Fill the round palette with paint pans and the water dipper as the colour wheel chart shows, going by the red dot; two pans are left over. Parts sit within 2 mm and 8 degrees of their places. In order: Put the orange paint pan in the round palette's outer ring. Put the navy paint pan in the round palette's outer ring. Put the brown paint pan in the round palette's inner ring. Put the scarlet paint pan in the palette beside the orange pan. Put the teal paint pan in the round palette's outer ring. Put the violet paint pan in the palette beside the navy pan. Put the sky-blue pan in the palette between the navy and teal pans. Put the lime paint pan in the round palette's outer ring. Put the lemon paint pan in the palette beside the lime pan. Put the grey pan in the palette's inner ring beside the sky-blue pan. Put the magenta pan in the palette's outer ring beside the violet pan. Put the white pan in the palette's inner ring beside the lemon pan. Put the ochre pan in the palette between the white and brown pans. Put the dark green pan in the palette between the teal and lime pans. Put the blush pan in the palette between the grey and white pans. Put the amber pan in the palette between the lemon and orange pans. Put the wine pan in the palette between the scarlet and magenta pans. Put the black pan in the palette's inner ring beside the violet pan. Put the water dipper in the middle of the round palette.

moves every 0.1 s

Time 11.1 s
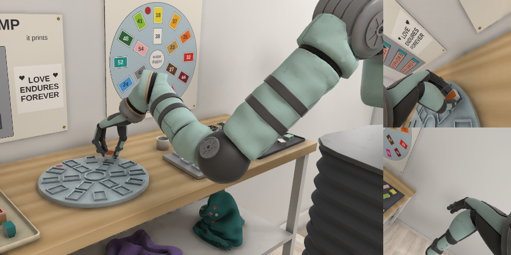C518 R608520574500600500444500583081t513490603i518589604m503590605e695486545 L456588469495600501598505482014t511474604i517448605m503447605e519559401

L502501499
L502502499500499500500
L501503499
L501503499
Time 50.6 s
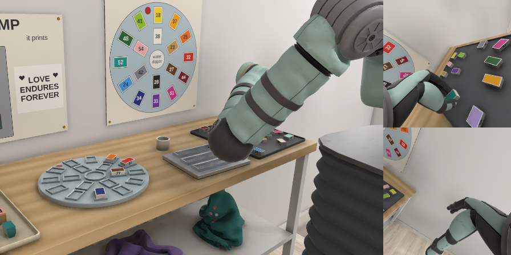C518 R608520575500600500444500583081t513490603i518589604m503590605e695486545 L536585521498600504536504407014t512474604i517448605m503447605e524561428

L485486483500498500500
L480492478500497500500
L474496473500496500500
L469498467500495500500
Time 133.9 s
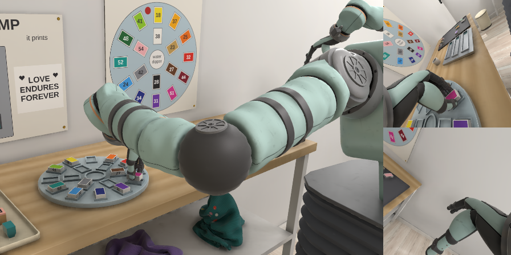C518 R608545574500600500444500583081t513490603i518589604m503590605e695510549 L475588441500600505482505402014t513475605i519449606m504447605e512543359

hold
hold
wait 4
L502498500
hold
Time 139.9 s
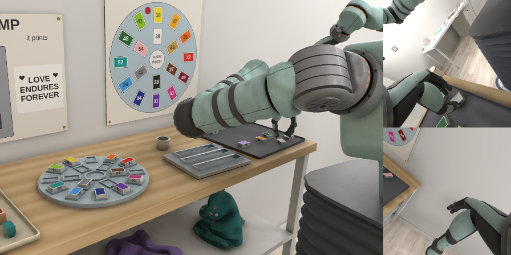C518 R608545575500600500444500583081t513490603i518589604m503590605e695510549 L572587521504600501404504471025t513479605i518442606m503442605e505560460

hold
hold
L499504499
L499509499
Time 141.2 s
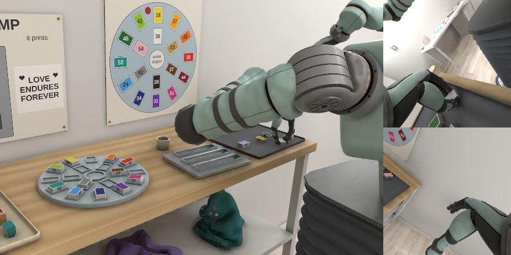C518 R608545575500600500444500583081t513490603i518589604m503590605e695510549 L572592521504600502405505470015t513474605i518448606m503447605e506564458

L500495499
L500492498i499512496m500506498
L499486498
L498480498
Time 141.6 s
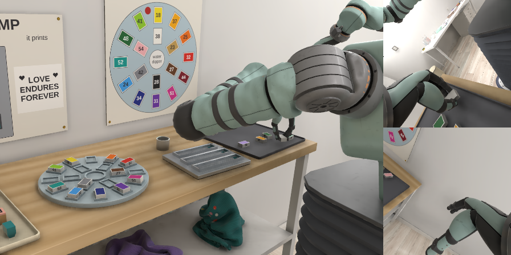C518 R608545575500600500444500583081t513490603i518589604m503590605e695510549 L572588521504600502405505470014t513474604i517448606m503447605e505562458

L494479495
L489482492499499500500
L483487489499497500500e490495487
L476492486500497500500
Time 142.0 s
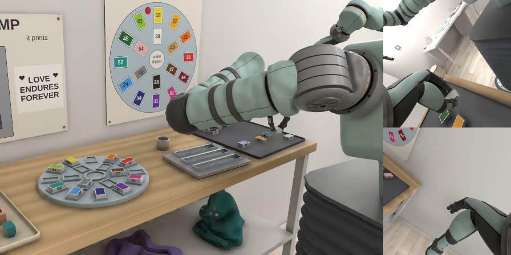C518 R608545575500600500444500583081t513490603i518589604m503590605e695510549 L566581518504600502406504467014t513474604i517448606m503447605e501557456

L470496482500497500500
L465498478500495500500
L458499474500494500500
L452499471500494500500
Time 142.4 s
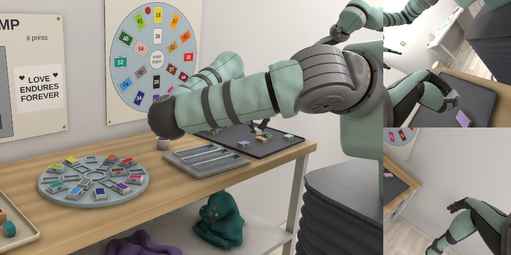C518 R608545575500600500444500583081t513490603i518589604m503590605e695510549 L548581508504600503408505460014t513474604i517448606m503447605e493555440

L447499468499494500500
L443500466499493500500e492489447
L440500465500492500500t500483494i500512496m501505498e496487447
L439499464499492501500e499483451
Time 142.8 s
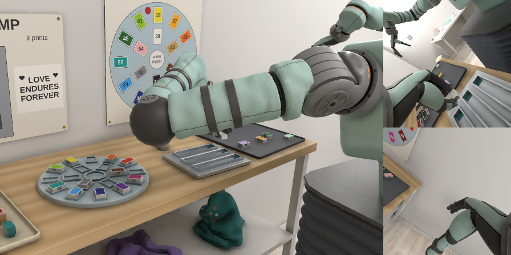C518 R608545574500600500444500583081t513490603i518589604m503590605e695510549 L522581495504600503414505450014t513474604i517448606m503447605e488550416

L439499464499492501500
L438499464499492500500
L438500463499492500500
L439500464500492501500
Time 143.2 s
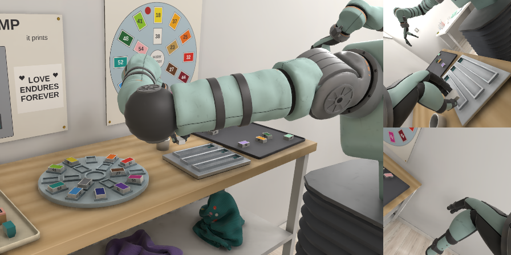C518 R608545574500600500444500583081t513490603i518589604m503590605e695510549 L494581480504600504420506440014t512474604i518448606m504447605e489541397

L439499464500492501500
L440499464499492501500
L444499466499493501500
L448499468499493501500t503483495
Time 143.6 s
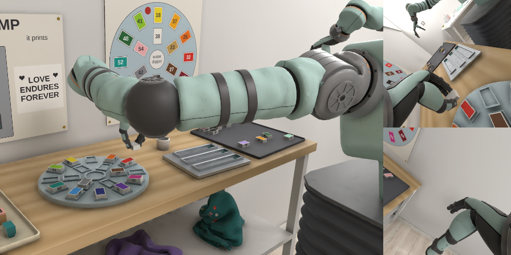C518 R608545574500600500444500583081t513490603i518589604m503590605e695510549 L467581466504600504428506431014t512474604i518448606m504447605e490537392

L453499472499494501500
L459500476499495501500
L466500479499495501500
L473500483499496501500
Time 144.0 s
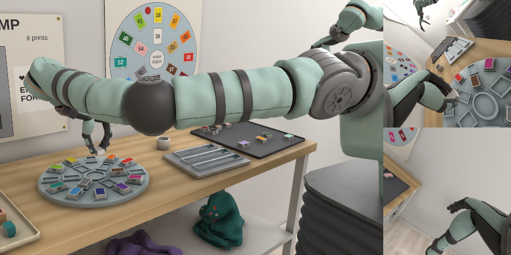C518 R607545574500600500444500583081t513490603i518589604m503590605e695510549 L449581456503600504433505426014t512474605i518448606m504447605e489537396

L479501487499497501500e496510516
L484505490499497501500
L491511493
L496513497
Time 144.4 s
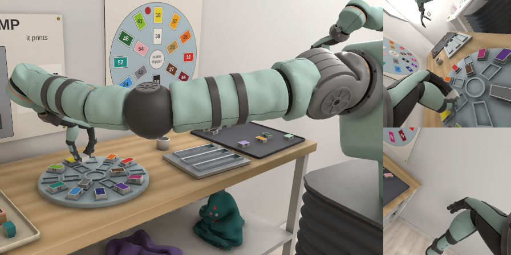C518 R607545574500600500444500583081t513490603i518589604m503590605e695510549 L442585453503600504436505424014t512474605i518448606m504447605e488541401

L499511499
L501507499500500500500
hold
hold
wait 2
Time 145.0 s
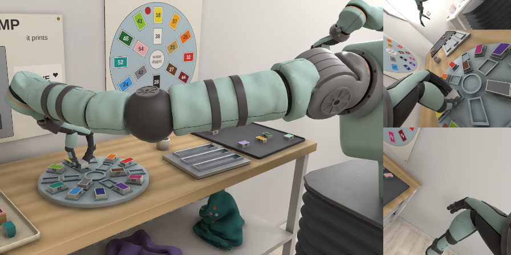C518 R608545574500600500444500583081t513490603i518589604m503590605e695510549 L442588453503600504436505424014t512474605i518448606m504447605e488543402

L502499500
L503498500
L503498500
L502498500
hold
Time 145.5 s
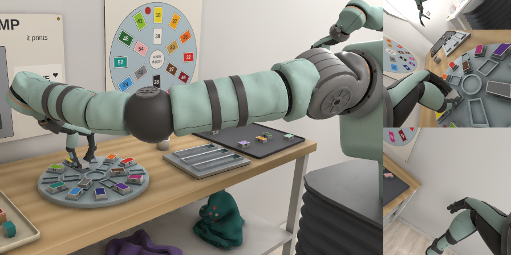C518 R607545574500600500444500583081t513490603i518589604m503590605e695510549 L442588453503600504436505424014t512474605i518448606m504447605e488543402

hold
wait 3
L502499499499499500500
L502500499499498501500
L501502499
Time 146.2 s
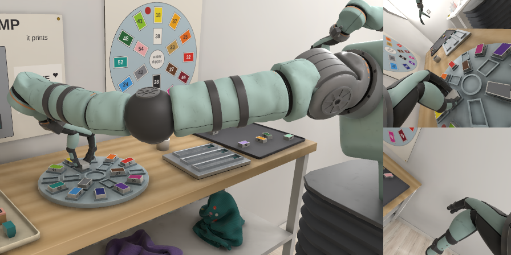C518 R607545574500600500444500583081t513490603i518589604m503590605e695510549 L443589453502600503437504422014t512474605i518448606m504447605e488543401

L501502499
L501502500
L502502500
hold
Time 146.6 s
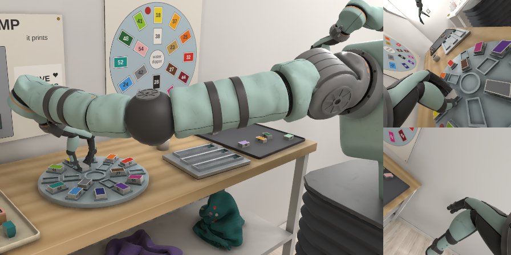C518 R608545574500600500444500583081t513490603i518589604m503590605e695510549 L443590453502600503437504422014t512474605i518448606m504447605e488544401

hold
hold
Lt502491497i500506498m500503499
L501499499t501500500i500500501m500501500
Lt500501500i500499500m500499500
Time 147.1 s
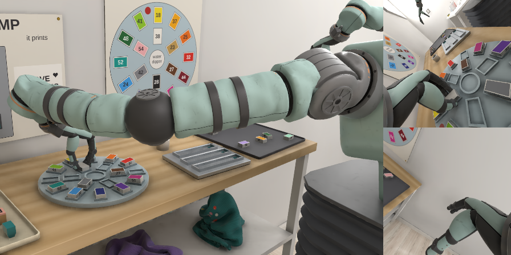C518 R608545574500600500444500583081t513490603i518589604m503590605e695510549 L443590453502600503437504422016t513476605i518447606m504447605e488544401

Lt500501500i500498500m500498500
Lt500501500i500498499m500497500
L501498500t500502500i500497500m500496500
L502495500t500504500i500495500m500494501
